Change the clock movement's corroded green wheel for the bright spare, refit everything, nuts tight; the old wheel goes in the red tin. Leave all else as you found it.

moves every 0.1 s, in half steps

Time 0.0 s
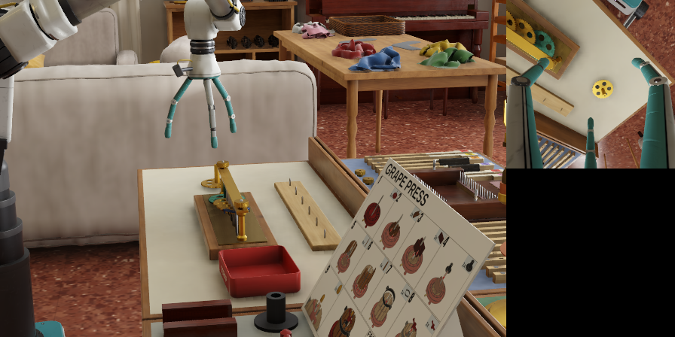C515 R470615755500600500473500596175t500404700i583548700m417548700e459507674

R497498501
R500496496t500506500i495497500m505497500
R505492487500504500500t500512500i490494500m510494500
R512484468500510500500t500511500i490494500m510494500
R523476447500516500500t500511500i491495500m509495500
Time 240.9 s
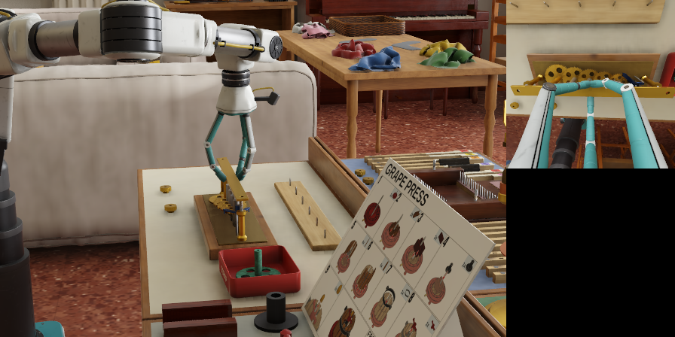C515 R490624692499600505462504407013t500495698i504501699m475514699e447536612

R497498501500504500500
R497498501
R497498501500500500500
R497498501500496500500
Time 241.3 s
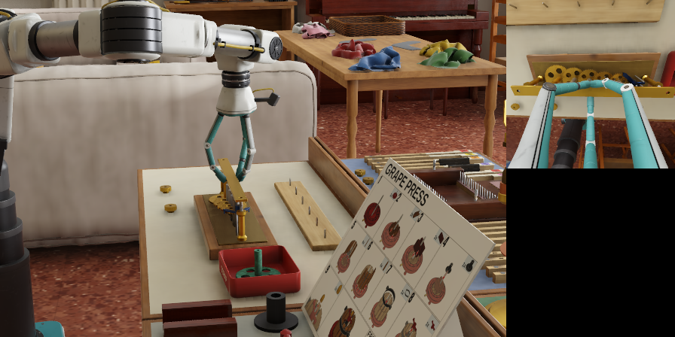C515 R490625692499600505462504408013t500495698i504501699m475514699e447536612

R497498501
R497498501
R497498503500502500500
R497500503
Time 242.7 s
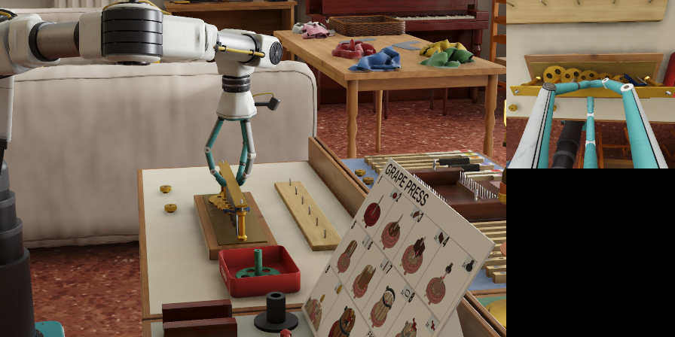C515 R490627692499600505462504408013t500495698i504501699m475514699e448537612

R497516501
R497512501t500511496i484491493m518490495
Rt500504499i494497498m506497499
Rt500499500i501500500m499500500
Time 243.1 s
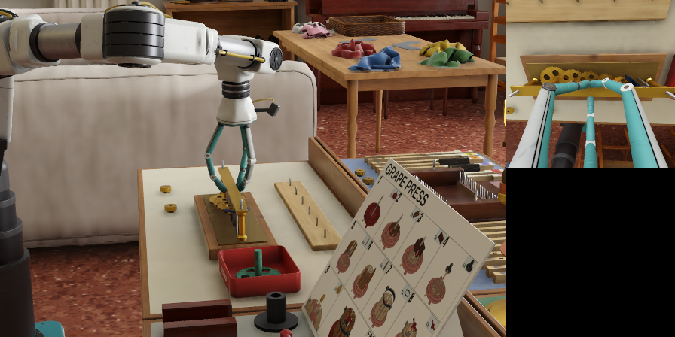C515 R490630692499600504462504408014t500494698i504502699m474515699e448538613

Rt500499500i501501500m499500500
Rt500498500i501501500m499501500
Rt500498500i501501500m499501500
Rt500492500i506504500m496503500
Rt500484501i517510500m491505500
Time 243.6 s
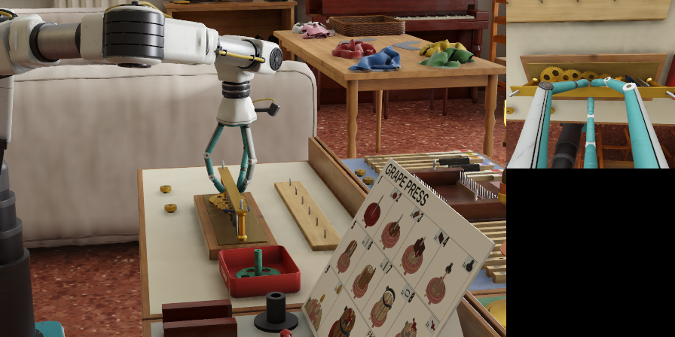C515 R490630692499600504462504408027t500486699i510505699m470518700e448538613

Rt500480501i520512500m487507500
Rt500483500i517511500m488507500
Rt500490500i509506500m494504500
Rm499500500
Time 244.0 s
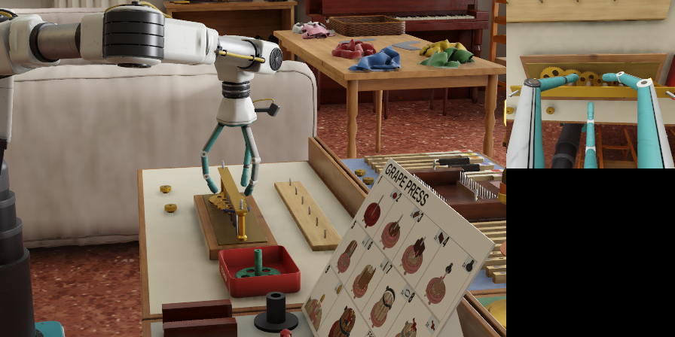C515 R490630692499600504462504408066t500465699i530517699m458524700e448538613

Rm502499500
Rm504498500
Rm504498500
Rm504498500
Rm504498500
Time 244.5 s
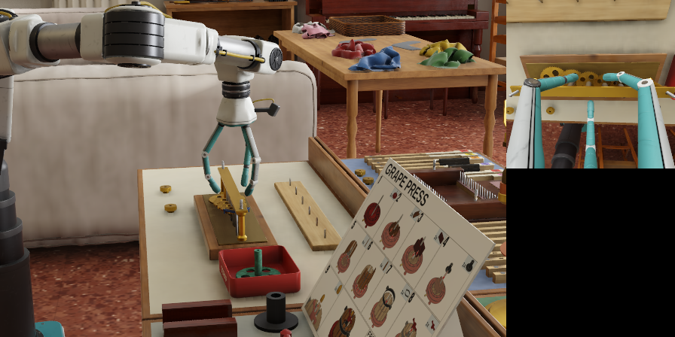C515 R490630692499600504462504408063t500465699i530517699m462522700e448538613

Rm504498500
Rm504497500
Rm504497500
Rm504498500
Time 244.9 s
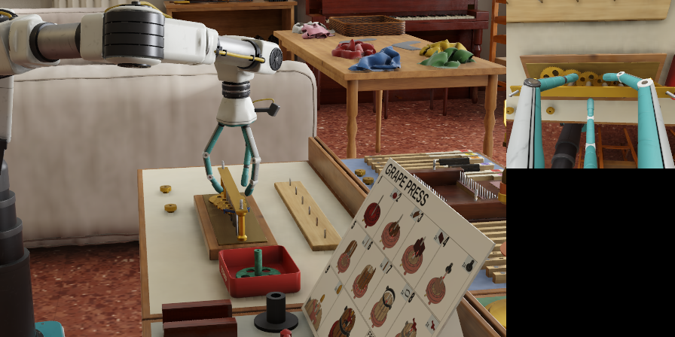C515 R490630692499600504462504408059t500465699i530517699m467519700e448538613

hold
hold
R497486501
R497472501
R497452503
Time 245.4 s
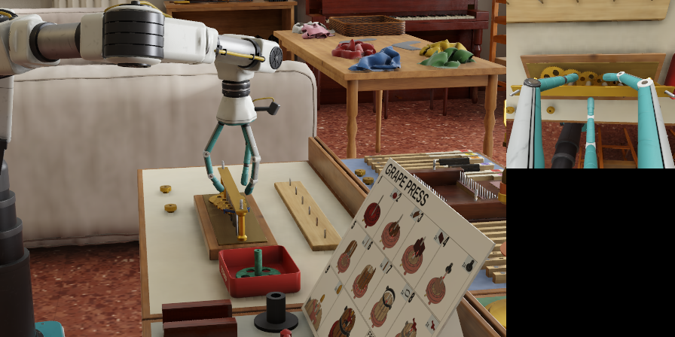C515 R490629692499600504462504408058t500465699i530517699m469518700e448538613

R496438505500498500500t500503500i498499500m503498500e494476498
R491432512500494500500t500505500i496498500m505497500
R483438521498490499500t500505500i496498500m505497500
R467456545498482499500t500505500i496498500m505497499
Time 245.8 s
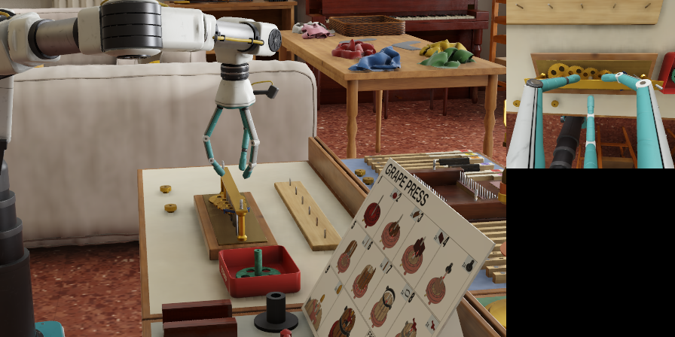C515 R490620693499600504464504407049t500470699i527516699m474516700e448534613

R452478569498472499500t500505500i496498500m504497499
R436494593498462499500i496498500m503498500
R429502606497454501500t500504499i495497499m506497499e543492570
R424504612498448499500t500501500i499499500m501500500e544490579
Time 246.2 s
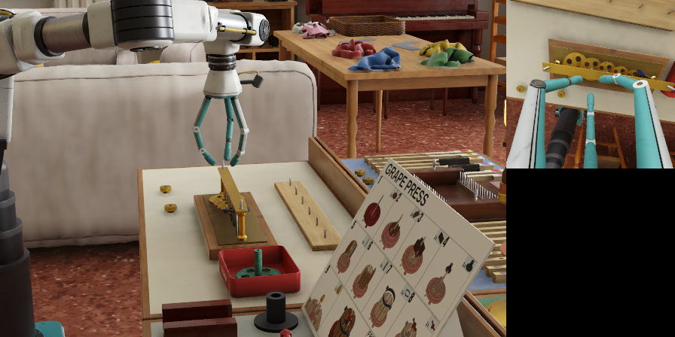C515 R482617705499600503481503402037t500475699i522513699m479512699e453532620

R424506614500444500500t500499500e543488588
R422506613500440500500
R421506611500438500500
R423506610500436500500
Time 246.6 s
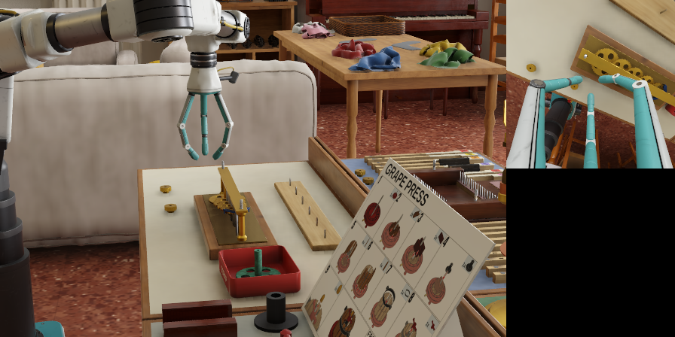C515 R470618723499600502512502401038t500474699i522513699m479513699e460529635

R423506610500436500500
R423506610499436497500
R423506610499438497500e524500615
R422506612501438498500e518498621
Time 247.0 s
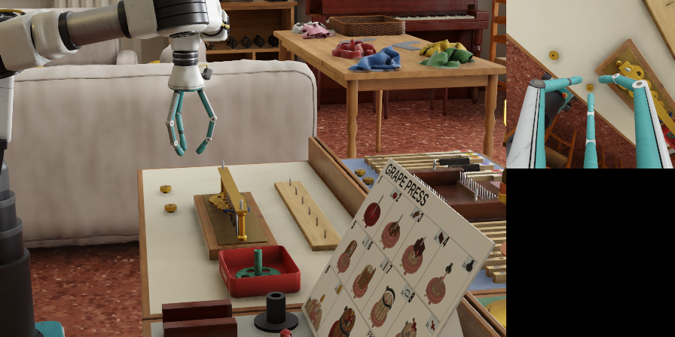C515 R459620740499600500546501411038t500474699i522513699m479513699e465529653

R422508612500442500500
R423516610500446500500
R427528605501450498500
R440556584501458498500
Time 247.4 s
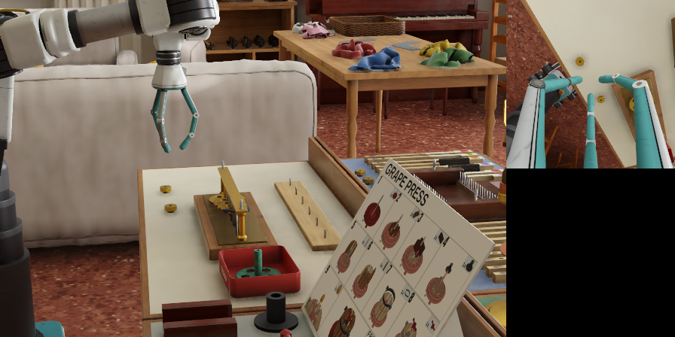C515 R447622757499600499570500429038t500474699i522513699m479513699e467530673

R458584559503466499500
R475598531503478499500
R488594515
R493574506e502540516
